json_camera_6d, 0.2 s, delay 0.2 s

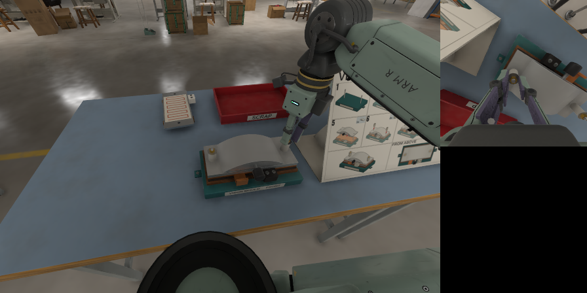R 185 -28 451, 0 67 74, -76 48 -43, 20. Base. Head -10 48. Camera 1286, 0 -67 -74
{"arm": {"position": [0.185, -0.028, 0.451], "rotation": [0.645, 0.569, -0.511, -0.765, 0.479, -0.432], "gripper": 0.020}, "base": [0.000, 0.000, 0.000], "head": [-0.174, 0.836]}

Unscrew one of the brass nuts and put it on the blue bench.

{"arm": {"position": [0.184, -0.029, 0.451], "rotation": [-0.162, 0.735, -0.659, -0.987, -0.125, 0.103], "gripper": 0.020}, "base": [0.000, 0.000, 0.000], "head": [-0.173, 0.836]}
